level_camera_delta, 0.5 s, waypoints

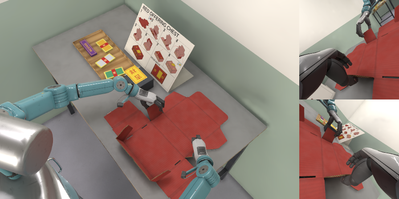R 195 1104 487, 1 93 37, 1 -37 93, 41, tips 15 19 124, 21 74 125, 4 74 125. L 21 1104 700, 37 93 -7, -91 38 18, 41, tips 15 -19 124, 21 -74 125, 4 -74 125. Base. Camera 1173, -1 83 56, 100 1 0

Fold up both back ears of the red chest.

R456516562480523502499t501501500i500499500m500499500 L552514444502477521499t501498500i500500500m500500500 B500500500
